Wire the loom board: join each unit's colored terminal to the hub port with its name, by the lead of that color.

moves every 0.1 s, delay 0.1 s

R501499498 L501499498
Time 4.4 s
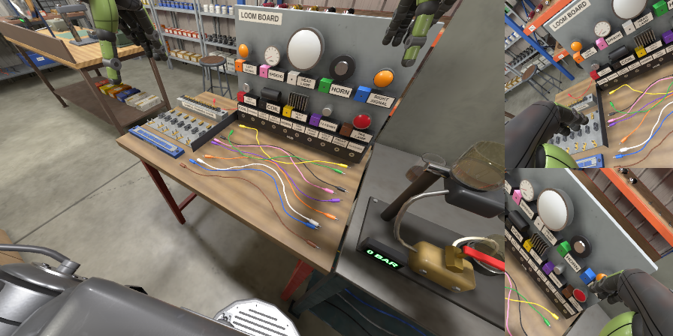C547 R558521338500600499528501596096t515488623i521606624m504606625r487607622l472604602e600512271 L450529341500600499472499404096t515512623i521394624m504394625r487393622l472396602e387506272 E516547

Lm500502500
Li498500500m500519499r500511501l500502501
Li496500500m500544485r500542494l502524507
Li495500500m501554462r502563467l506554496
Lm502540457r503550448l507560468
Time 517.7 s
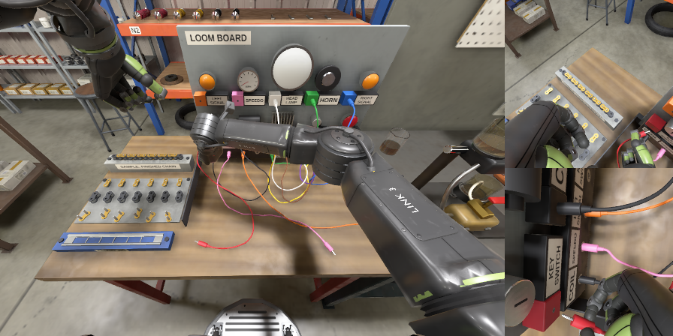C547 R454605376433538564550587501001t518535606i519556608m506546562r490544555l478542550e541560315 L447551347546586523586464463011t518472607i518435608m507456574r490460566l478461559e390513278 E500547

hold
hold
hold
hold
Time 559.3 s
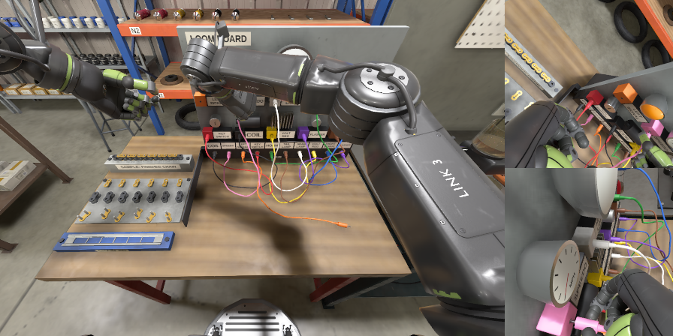C547 R488573382474572564594534500001t517535606i518557608m506545563r490543556l478541551e541533312 L449550350590535525543429445011t517472606i517435608m506457574r490460567l479461559e373531262 E500547

R501499493
R501499491
R501496491
R501491493t502514492i503486491
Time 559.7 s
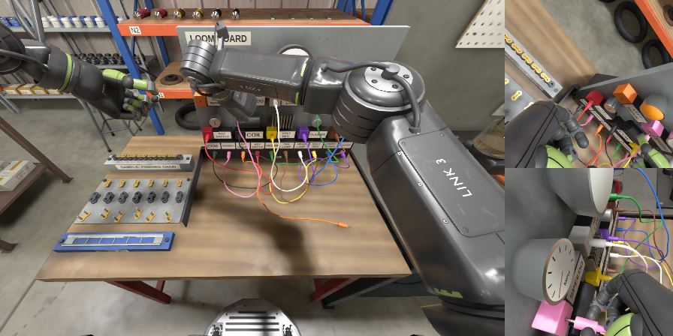C547 R488572379474572565594534501000t517535606i519556608m506545563r490543556l478541551e542532312 L449550349590535525543429445011t517472606i517435608m506457574r490460567l479461559e373531262 E500547

R501491496t501509495i502490494m500500499l500501499
R501496498499500500500t501507497i502492496
R501499499
hold
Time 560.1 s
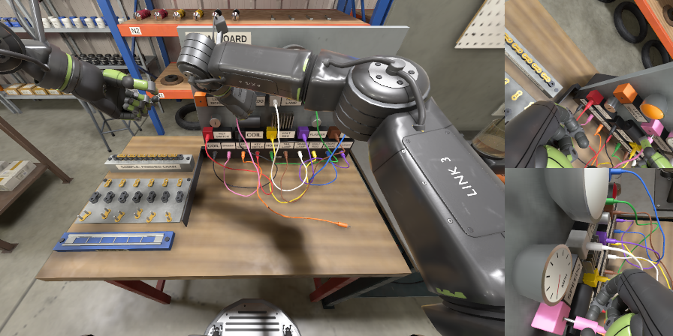C547 R487571379474572564594534500001t517535606i520556608m506545562r490543555l477542550e542531312 L449550350590535525543429445011t517472606i517435608m506457574r490460567l479461559e373531262 E500547

hold
hold
hold
R503498498
hold
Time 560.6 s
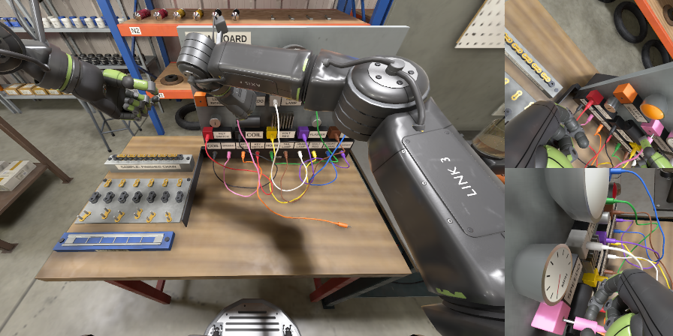C547 R487570379474572564594534500001t517534606i520556608m506545562r490543555l477542550e542531312 L449549350590535525543429445011t517472606i517435608m506457574r490460567l479461559e373531262 E500547

hold
hold
R501500499
R501502499
R501503499
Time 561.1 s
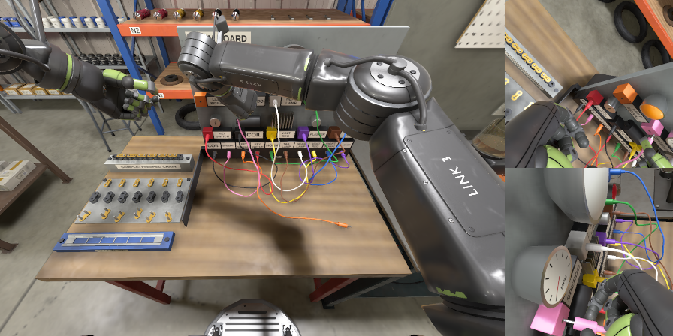C547 R488571379474572564594534500001t517534606i520556608m506545562r490543555l477542550e542531312 L449550350590535525543429445011t517472606i517435608m506457574r490460567l479461559e373531262 E500547

R502503499
R502503498
R502503498
R501503499
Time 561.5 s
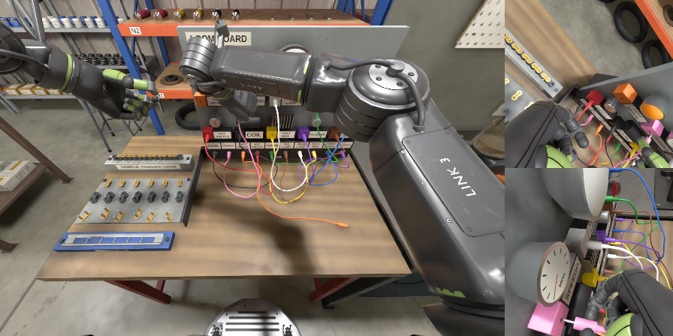C547 R488573379474572564594534500001t517534606i520556608m506545562r490543555l477542550e543532312 L449550350590535525543429445011t517472606i517435608m506457574r490460567l479461559e373531262 E500547

R501503499
R501503499
R502501500t502508496i500493496m500500501
R502499502
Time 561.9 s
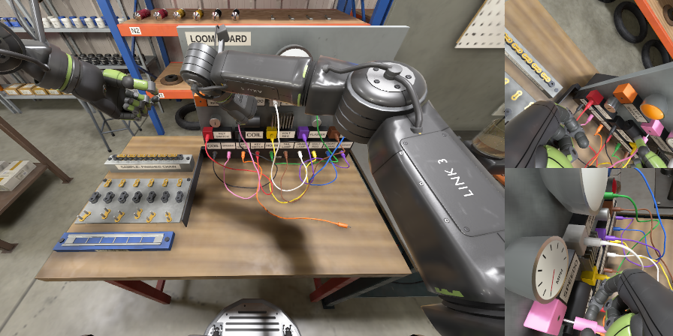C547 R488574379474572564594534500001t517534606i520556608m506545562r490543555l477542550e543533313 L449550350590535525543429445011t517472606i517435608m506457574r490460567l479461559e373531262 E500547

R502498502
R501498502
R501498502
R501498502
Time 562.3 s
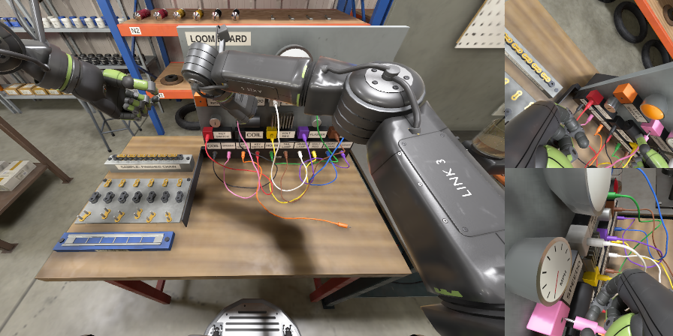C547 R488574380474572564594534500001t517534606i519556608m506545563r490543555l477542550e542533313 L449550350590535525543429445011t517472606i517435608m506457574r490460567l479461559e373531262 E500547

R501496501
R501495500500501501500
R501495500
R501495501500501500500
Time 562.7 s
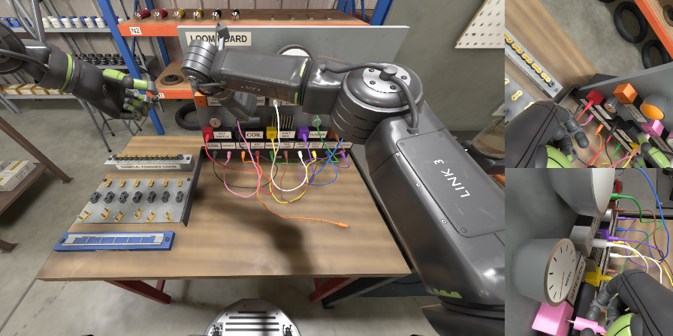C547 R488573381474572564594535499001t517534606i519556608m506545563r490543555l477542550e541533312 L449549350590535525543429445011t517472606i517435608m506457574r490460567l479461559e373531262 E500547

R501496501t502509495
R501498501t503510495i502491495
Rt501511494i502488493
Rt502513494i503487493
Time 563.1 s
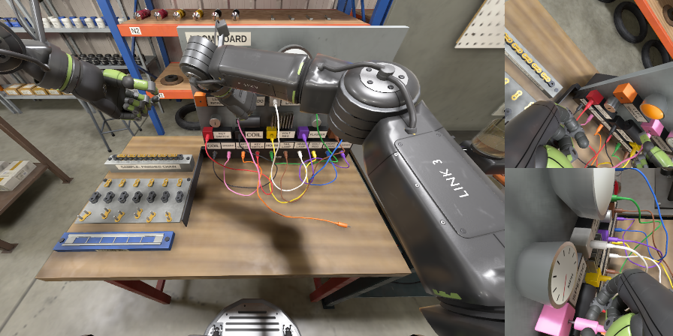C547 R488573382474572564594534499001t517535606i519557608m506545563r490543555l477542550e540533312 L449549350590535525543429445011t517472606i517435608m506457574r490460567l479461559e373531262 E500547

Rt502514493i501485491
Rt503516491i500484489
Rt503512494i503487492
Rt502510495i502489493m500500499
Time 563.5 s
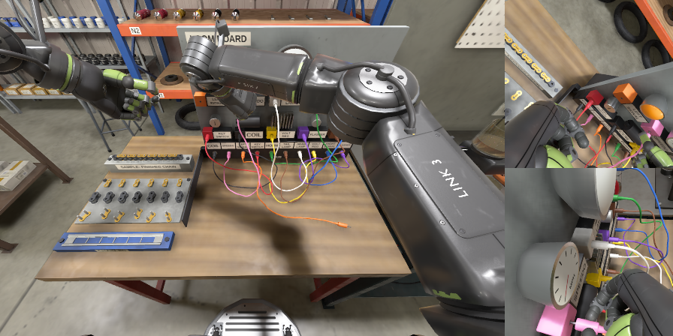C547 R488572382474572564594534499001t516535606i518556609m506545563r490543555l477542550e540533312 L449550350590535525543429445011t517472606i517435608m506457574r490460567l479461559e373531262 E500547

R501498500t502508496i502491494
R501498503t502509496i502490494
R501498507t502510496
R501499509t503512494i503488492m500500501
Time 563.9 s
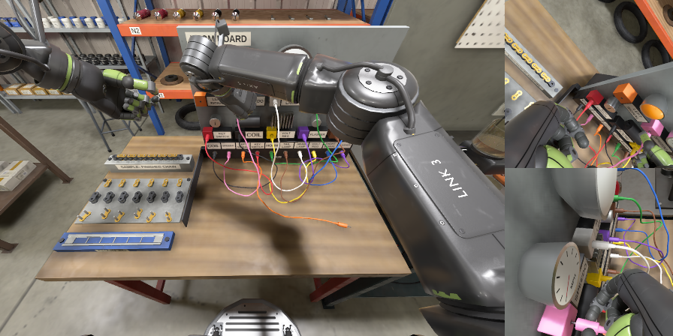C547 R488572383474572564594534499001t516535606i518557609m506545562r490543555l477542550e539533312 L449549350590535525543429445011t517472606i517435608m506457574r490460567l479461559e373531262 E500547

R501499509t503513493i503486491
R502499508t504515492i503484490
R502499507t504516491i504483489
R502499507t505518490i504481487
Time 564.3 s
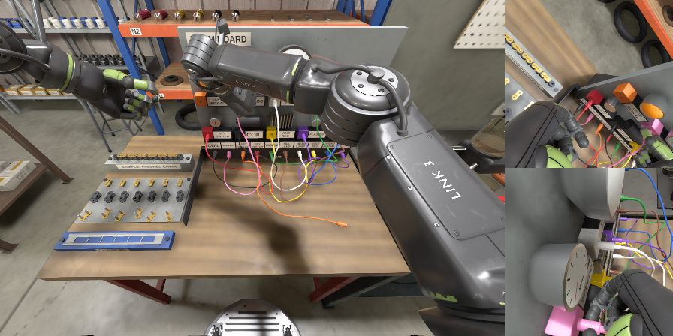C547 R487572385474573564594534499001t515535605i519557609m506545563r490543555l477542550e537534313 L449549350590535525543429445011t517472606i517435608m506457574r490460567l479461559e373531263 E500547

R502499508
R502499508
R502499509
hold
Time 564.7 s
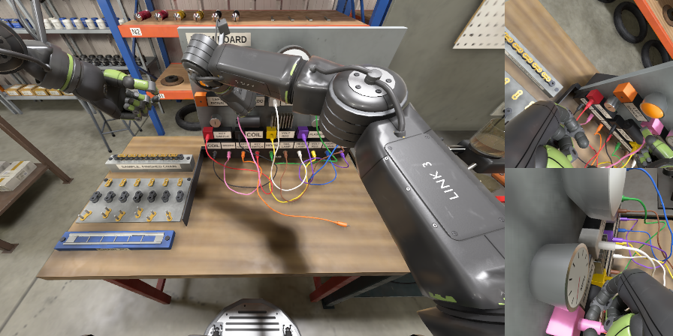C547 R487572386474573564594534499000t514536605i518557609m506545563r490543555l477542550e537534313 L449549350590535525543429444011t517472606i517435608m506457574r490460567l479461559e373531264 E500547

hold
R502499507
R502499504t505515492i503484489m500500501r500500501l501499501
R502499500t504506498i501494495m500499505r500499502l501499502
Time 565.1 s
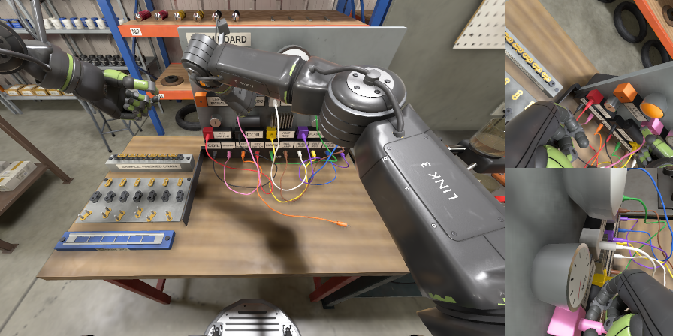C547 R487572386474572564594534499000t514536605i518557609m506545563r490543555l477542550e537534313 L449549350590535525543429444011t517472606i517435608m506457574r490460567l479461559e373531264 E500547

R502499500t503497501i499505499m500501507r501496506l501498505
R502499500t503493502i499508499m500499509r500498509l501498505
Rt503492503i499508500r500499509
Rt501495500m500499504
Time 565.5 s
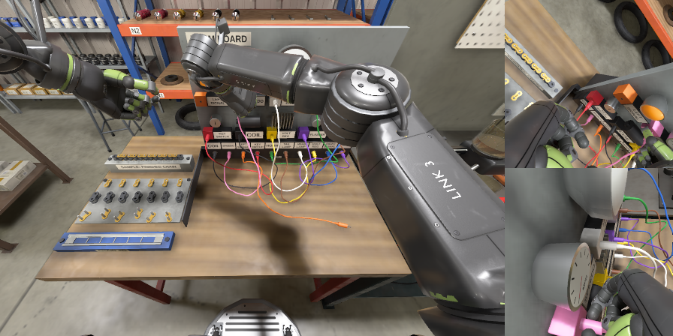C547 R488572385474572564594534499007t517531607i518563607m507544571r490540563l479540556e538533312 L449550350590535525543429445011t517472606i517435608m506457574r490460567l479461559e373531262 E500547

R502499498t500499499i500501500r500500505l500500502
Rm500500502
R502500498r500501502l500500502
R502498492
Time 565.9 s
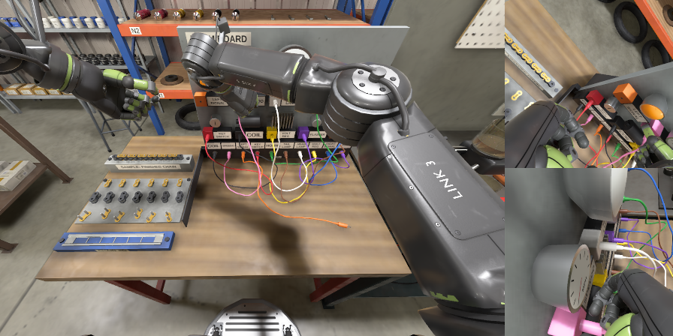C547 R488572385474572564594534499011t518529606i518565607m507543574r490540568l478540558e538533312 L449549350590535525543429445011t517472606i517435608m506457574r490460567l479461559e373531262 E500547

R503495484m499500501l500500501
R504490474
R505487468500501501500m500500499r500500499
R507488468498505501500r500500498l501499501
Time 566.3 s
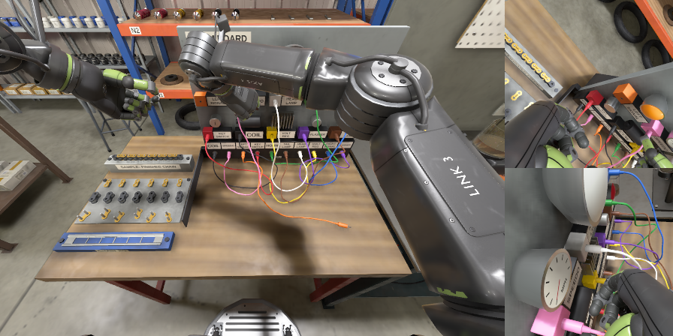C547 R489569375474572564594535498011t518529606i518565607m506543575r490541568l478540559e544529312 L449550349590535525543429445011t517472606i517435608m506457574r490460567l479461559e373531262 E500547

R508490472497510500500
R507494478496514500500
R507496482495516500500
R509498484494517500500
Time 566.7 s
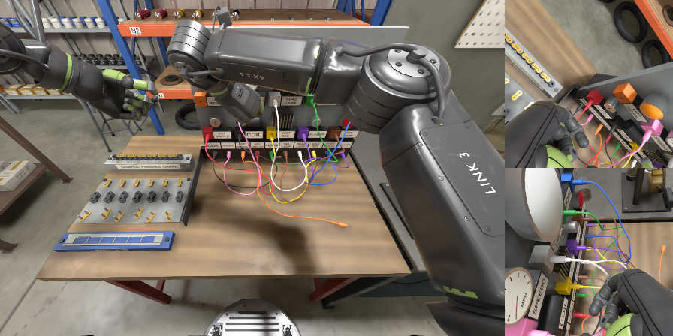C547 R492566366486576564592534479011t518529606i518565607m506543574r490541567l479539560e543527311 L449550350590535525543429445011t517472606i517435608m506457574r490460567l479461559e373531262 E500547

R511499484494518501500e490496497
R513501484494518501500e492490495
R515502484495518500500e494488494
R516504484495518500500e497489495
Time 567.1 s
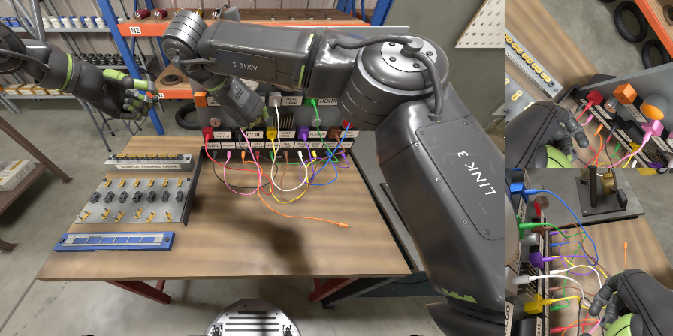C547 R498567359503581559582532453011t518529606i518565607m506543574r490541567l479539560e541524309 L449549350590535525543429445011t517472606i517435608m506457574r490460567l479461559e373531262 E500547

R518506483494518501500e501490496
R520508484494517501500e505494498
R522511484494517500500e509498500
R525512483494518500500e513500502
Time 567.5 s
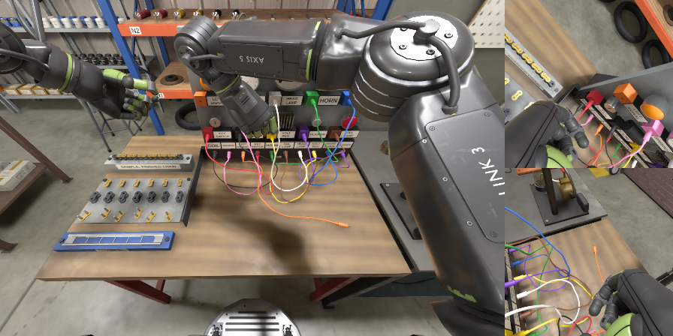C547 R507571352517585550567527431011t518529606i518565607m506543574r490541567l479539560e544521308 L449549350590535525543429445011t517472606i517435608m506457574r490460567l479461559e373531262 E500547

R526514482495518500500e515499502
R527517482495517500500e516497500
R529518483494517501500e519498500
R530519483494518501500e523504502
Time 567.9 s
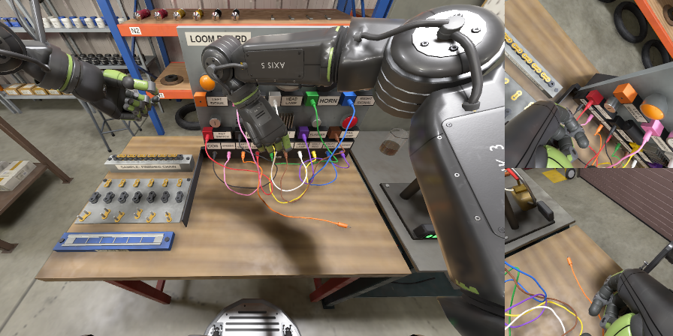C547 R518578344528589537546521414011t518529606i518565607m506543574r490541567l479539560e552519309 L449550350590535525543429445011t517472606i517435608m506457574r490460567l479461559e373531262 E500547

R532521483494518501500
R532522483494518501500
R533523483495518500500
R533525483495517500500
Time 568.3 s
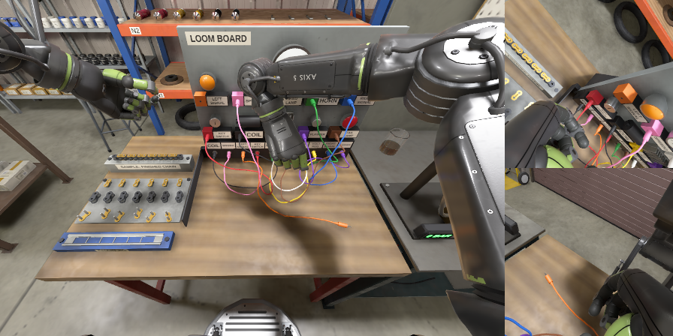C547 R532588337536591521521514403011t518529606i518565607m506543574r490541567l479539560e565523310 L449549350590535525543429445011t517472606i517435608m506457574r490460567l479461559e373531262 E500547

R533526483494517501500
R532526483494518501500
R532527484495518500500
R530527485495518500500
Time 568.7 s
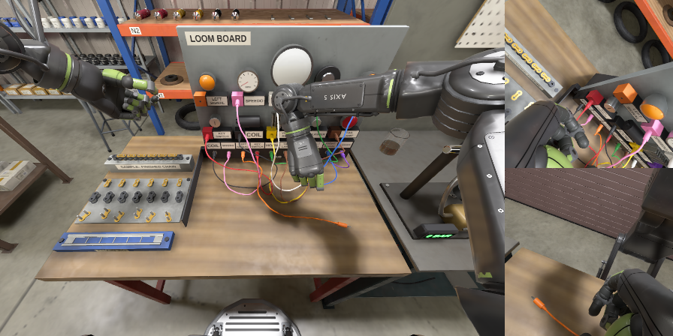C547 R546600329539592504494506400011t518529606i518565607m506543574r490541567l479539560e579530309 L449549350590535525543429445011t517472606i517435608m506457574r490460567l479461559e373531262 E500547

R529528485495517500500
R529530485496513500500
R529533485497509501500
R528535485
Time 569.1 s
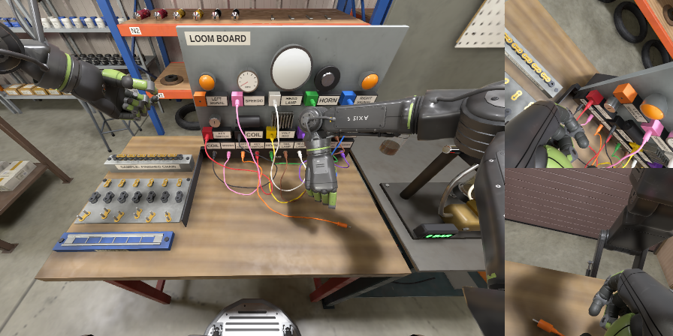C547 R558613323538592490474500403011t518529606i518565607m506543574r490541567l479539560e590538306 L449549350590535525543429445011t517472606i517435608m506457574r490460567l479461559e373531262 E500547

R524535486500501500500
R518533488
R511529492
R506522495e502518501
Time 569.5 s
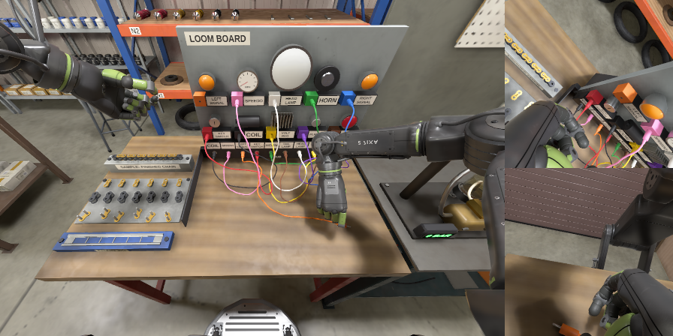C547 R565628318538592489473500404011t518529606i518565607m506543574r490541567l479539560e595545305 L449549350590535525543429445011t517472606i517435608m506457574r490460567l479461559e372531262 E500547

R503516497e504517499
R501508499e503512499
hold
hold
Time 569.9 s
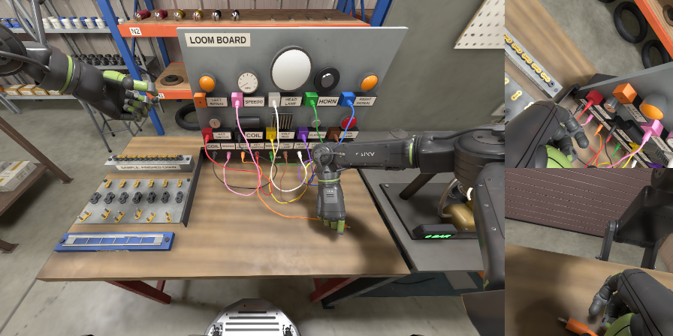C547 R566633318538592489473500404011t518529606i518565607m506543574r490541567l479539560e596551304 L449550350590535525543429445011t517472606i517435608m506457574r490460567l479461559e372531262 E500547

hold
R501499499
hold
R501500499
R500500500
hold
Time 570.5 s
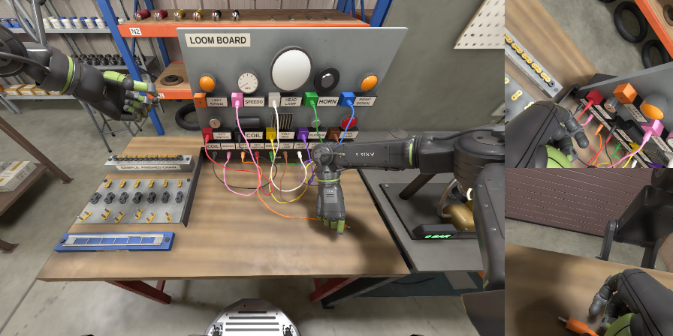C547 R566634318538592489473500404011t518529606i518565607m506543574r490541567l479539560e596551304 L449550350590535525543429445011t517472606i517435608m506457574r490460567l479461559e372531262 E500547

R500499499
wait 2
R502500498
R504501497500502500500
R505502497
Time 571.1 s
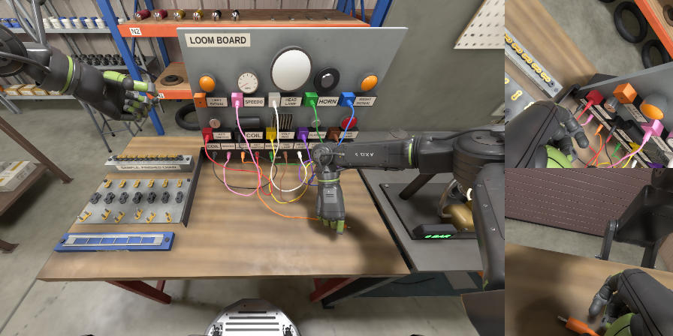C547 R566634318538592489473500404011t518529606i518565607m506543574r490541567l479539560e596552304 L449550350590535525543429445011t517472606i517435608m506457574r490460567l479461559e372531262 E500547

R505502497500502500500
R504502497500502500500
R502503498
R500504499
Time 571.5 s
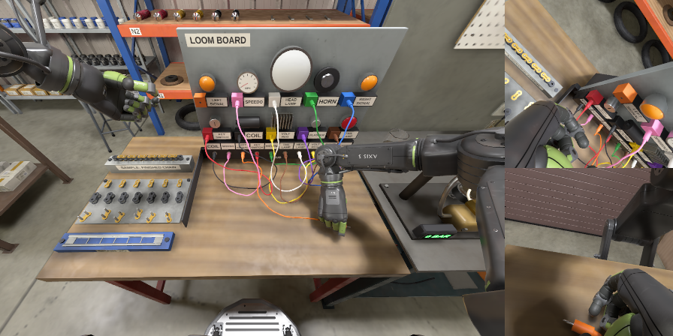C547 R568635317537592488470500405011t518529606i518565607m506543574r490541567l479539560e598552303 L449550350590535525543429445011t517472606i517435608m506457574r490460567l479461559e372531262 E500547

R500505499
R500505499
R501505499
R501504499
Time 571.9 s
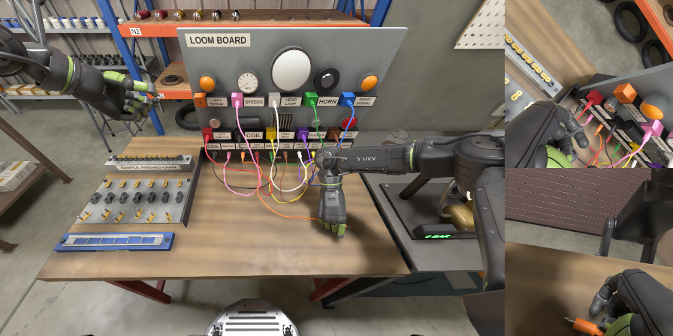C547 R568637317537592488470500405011t518529606i518565607m506543574r490541567l479539560e597554304 L449550350590535525543429445011t517472606i517435608m506457574r490460567l479461559e372531262 E500547

R501504499
R500504499
R500499499
hold
